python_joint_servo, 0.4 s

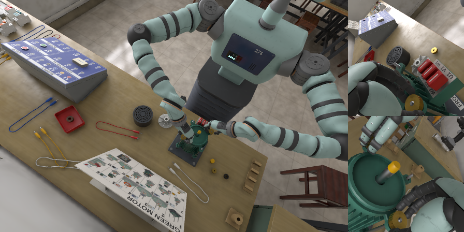R joints 78 49 -79 99 107 -51 -3, 465 -43 974, 1 -2 -100, 21 98 -2, 24, tips 12 20 104, 21 57 105, 4 57 105. L joints 76 57 -81 120 100 -50 2, 369 55 974, 0 2 -100, -6 100 2, 23, tips 14 -21 105, 20 -57 105, 4 -57 105. Torso joints 305. Base. Camera 748 -42 1659, -44 -12 -89, -52 84 15
right.servo_j([1.366, 0.864, -1.383, 1.736, 1.868, -0.887, -0.056])
right.gripper.move(0.024)
right.move_thumb(0.012, 0.020, 0.104)
right.move_index(0.021, 0.057, 0.105)
right.move_middle(0.004, 0.057, 0.105)
left.servo_j([1.330, 0.996, -1.409, 2.088, 1.748, -0.865, 0.037])
left.gripper.move(0.023)
left.move_thumb(0.014, -0.021, 0.105)
left.move_index(0.020, -0.057, 0.105)
left.move_middle(0.004, -0.057, 0.105)
torso.move(0.305)
base.move(0.000, 0.000, 0.000)

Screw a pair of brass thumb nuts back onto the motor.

right.servo_j([1.350, 0.625, -1.248, 1.290, 2.529, -1.588, -0.938])
right.gripper.move(0.025)
right.move_thumb(0.012, 0.020, 0.105)
right.move_middle(0.005, 0.058, 0.105)
left.servo_j([1.242, 0.927, -1.354, 2.328, 1.112, -1.374, 1.544])
left.move_index(0.020, -0.058, 0.105)
